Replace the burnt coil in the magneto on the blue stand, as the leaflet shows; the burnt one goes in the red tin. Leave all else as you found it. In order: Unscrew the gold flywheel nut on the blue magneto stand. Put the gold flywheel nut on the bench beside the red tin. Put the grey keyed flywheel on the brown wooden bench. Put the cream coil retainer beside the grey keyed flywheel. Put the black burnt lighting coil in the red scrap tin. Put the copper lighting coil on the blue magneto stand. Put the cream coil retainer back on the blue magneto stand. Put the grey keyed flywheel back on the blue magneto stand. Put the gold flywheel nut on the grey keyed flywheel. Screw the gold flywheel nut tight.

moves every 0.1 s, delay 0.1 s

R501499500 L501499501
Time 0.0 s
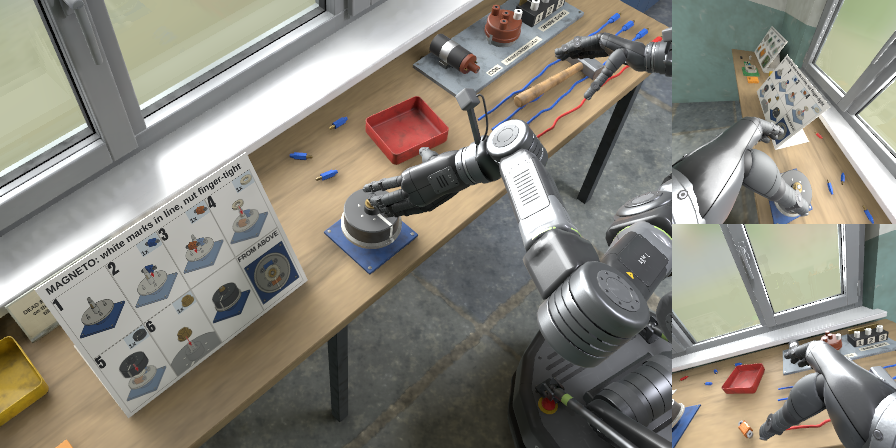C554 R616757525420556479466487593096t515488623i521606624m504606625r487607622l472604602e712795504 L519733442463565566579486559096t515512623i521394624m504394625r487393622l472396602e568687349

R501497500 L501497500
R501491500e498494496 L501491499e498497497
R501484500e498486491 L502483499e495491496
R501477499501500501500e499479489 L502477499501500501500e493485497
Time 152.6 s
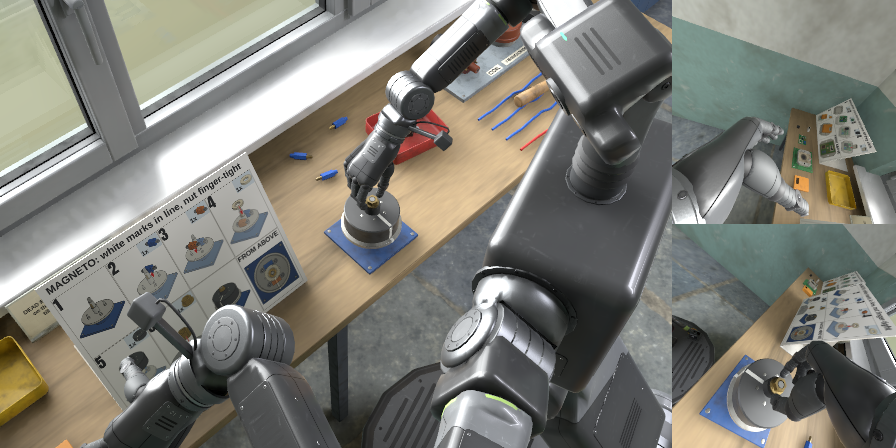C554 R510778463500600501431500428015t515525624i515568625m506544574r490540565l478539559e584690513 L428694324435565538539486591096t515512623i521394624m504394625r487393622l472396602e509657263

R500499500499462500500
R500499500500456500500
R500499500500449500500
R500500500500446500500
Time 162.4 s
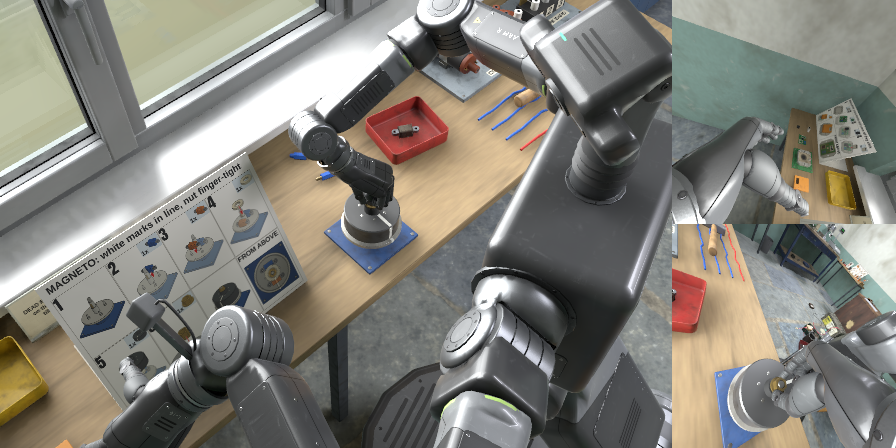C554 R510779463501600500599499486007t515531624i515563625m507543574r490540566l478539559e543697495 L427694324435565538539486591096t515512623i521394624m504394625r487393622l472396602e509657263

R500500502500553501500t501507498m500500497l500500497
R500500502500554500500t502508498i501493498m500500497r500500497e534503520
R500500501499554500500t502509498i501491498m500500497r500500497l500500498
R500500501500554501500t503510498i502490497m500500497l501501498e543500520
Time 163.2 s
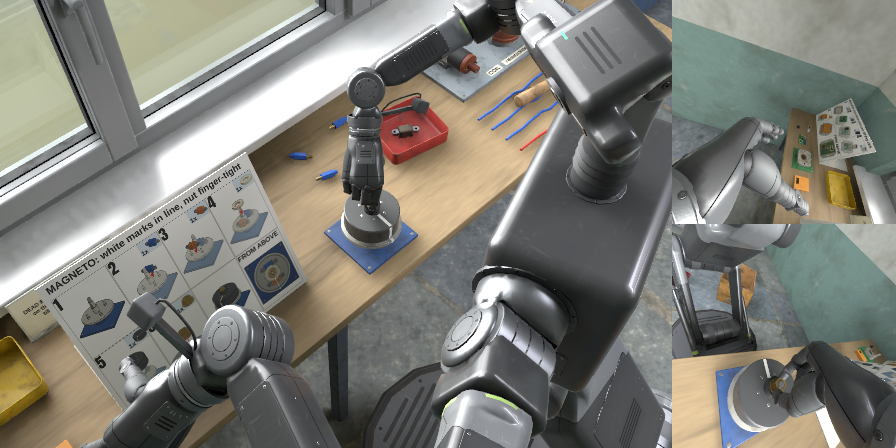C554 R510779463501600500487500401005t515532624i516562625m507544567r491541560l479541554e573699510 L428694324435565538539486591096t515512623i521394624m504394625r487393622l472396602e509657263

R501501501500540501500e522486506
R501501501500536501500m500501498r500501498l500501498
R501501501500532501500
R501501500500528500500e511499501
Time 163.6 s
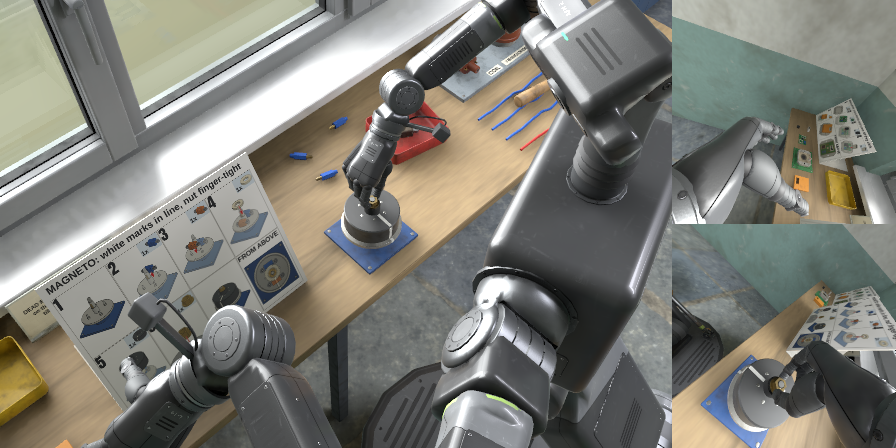C554 R510779463500600500434500425005t515533624i515562625m507544564r490542558l478541552e584693513 L428694324435565538539486591096t515512623i521394624m504394625r487393622l472396602e509657263

R501501500500526500500t503515495m499501499r499501498
R501501500500526500500
R501501500500530500500
R501501500500533500500
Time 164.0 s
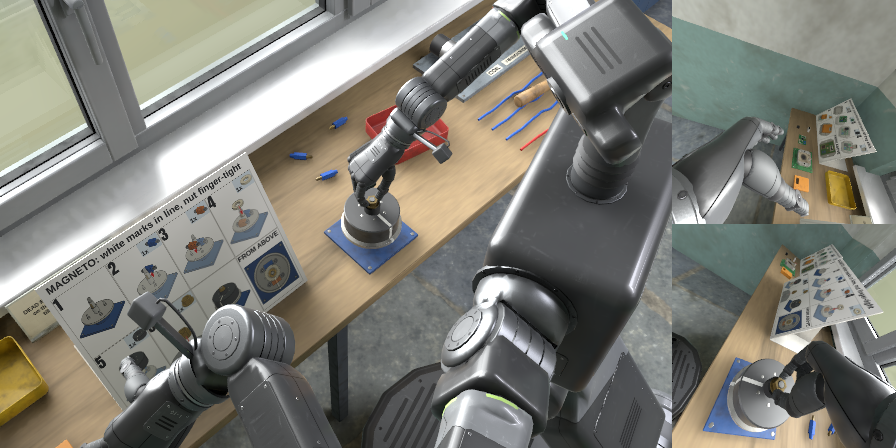C554 R510779463500600500410500456006t515532624i515561625m506545563r490543556l478542551e590695513 L428694324435565538539486591096t515512623i521394624m504394625r487393622l472396602e509657263

R501501500501535500500
R500501500501542500500
R500501500500549500500e484531490
R500501500500553500500
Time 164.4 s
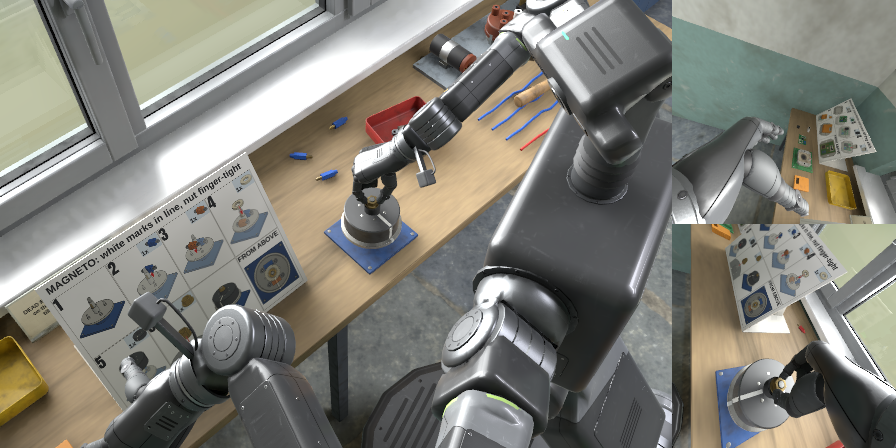C554 R511779463500600500401500512006t515533624i515562625m506545563r489543556l478542551e594707511 L428694324435565538539486591096t515512623i521394624m504394625r487393622l472396602e509657263

R499501500500555499500
R499501500501556499500e458538476
R499500500501554499500
R500500499501536499500
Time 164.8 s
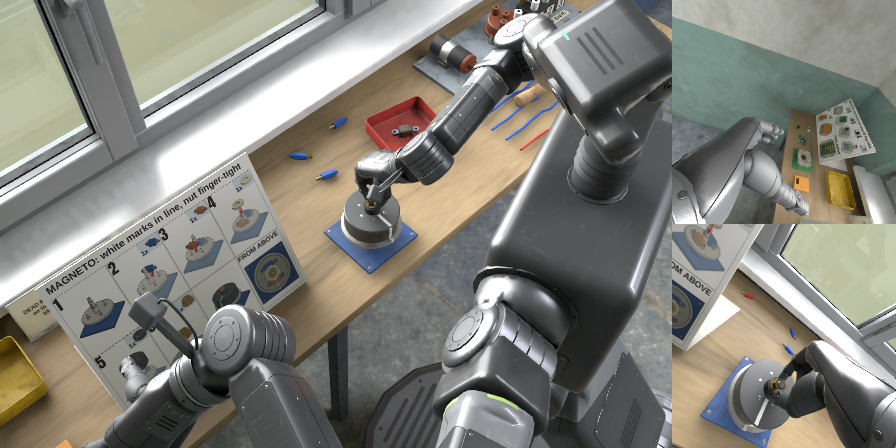C554 R511779463499600500439500579006t515532624i516561625m506545563r489543556l478542551e581721504 L428694324434565538539486591096t515512623i521394624m504394625r487393622l472396602e509657263

R500500500501515499500
R500500500500503499500
hold
Rt503514496i502488496
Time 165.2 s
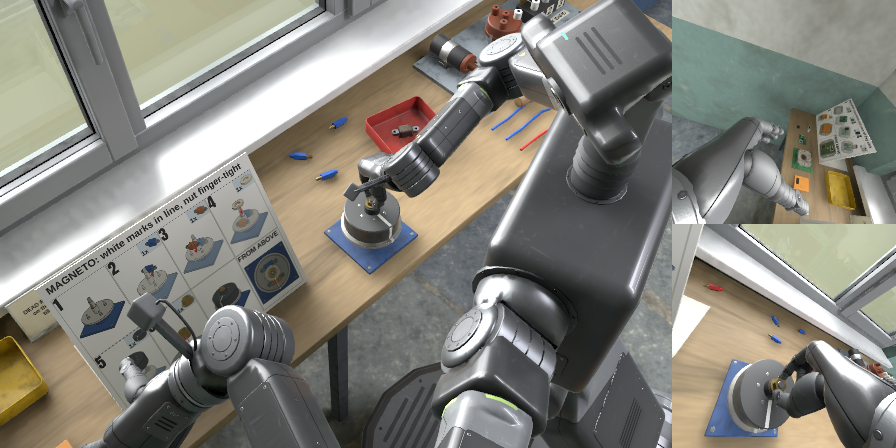C554 R511779463500600500459500591006t515532624i515561625m506545563r489543556l478542551e574727498 L428694324435565538539486591096t515512623i521394624m504394625r487393622l472396602e509657263

Rt501506499i501495499
R499500500500498500500t500499500i500501500
R499501500500482500500
R499501501500462500500t500498500i500501500e525474522
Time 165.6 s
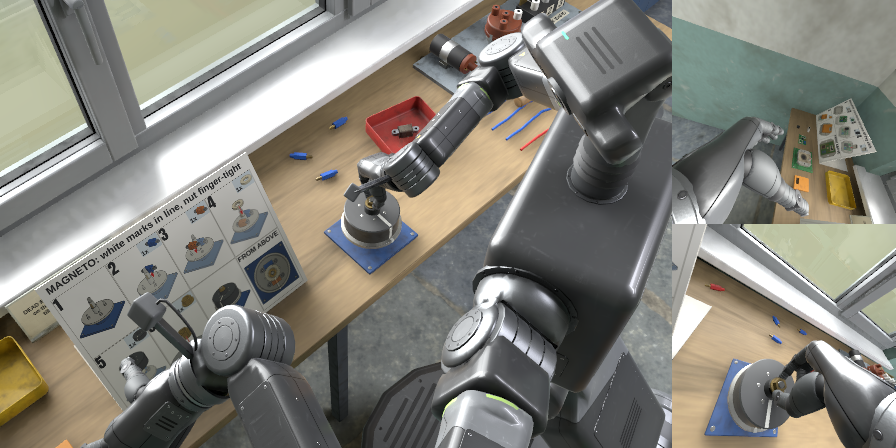C554 R510779463500600500455500590008t514531624i515563625m506545563r489543556l478542551e574727498 L428694324435565538539486591096t515512623i521394624m504394625r487393622l472396602e509657263

R501500502500450500500t501498500i500502500
R502500502499446500500t500496500i500503500
R502500501499444500500i500503500e536463518
R501500501499445500500
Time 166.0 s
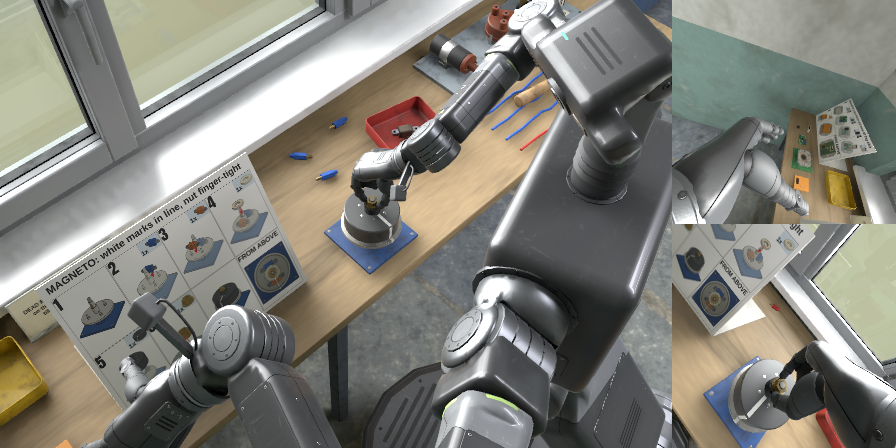C554 R511779463500600501407500537013t515527624i515565625m506545563r489543556l478542551e587715507 L428694324435565538539486591096t515512623i521394624m504394625r487393622l472396602e509657263

R500499501499451500500
R500499502499458501500t500501500m500500501r500500501e503471507
R500499501499463501500
R499499501499468500500e483469505
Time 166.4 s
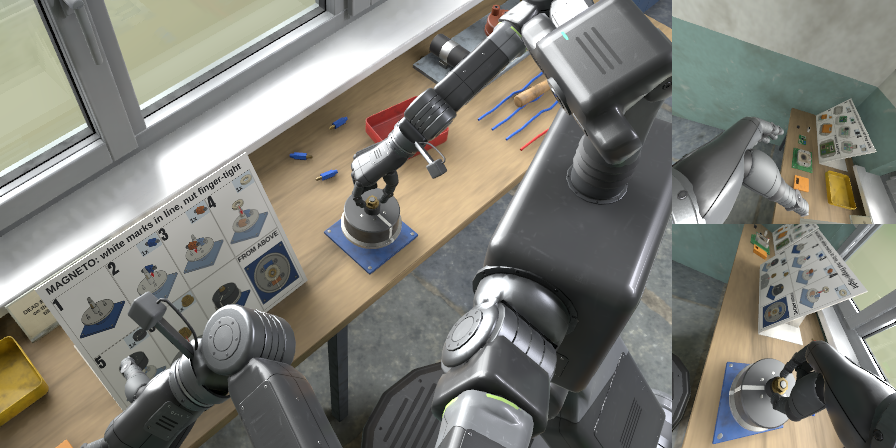C554 R511779463500600501405500470015t515527624i515567626m506545563r490542556l478542551e593702512 L428694324434565538539486591096t515512623i521394624m504394625r487393622l472396602e509657263

R499499501499473500500l500500501
R499499502500476500500t500499500m500501503r500498504l500500503
R499500502500476500500m500499506r500499504l501498505
R500500501500475500500i500501500m500499504l500499503e494505499
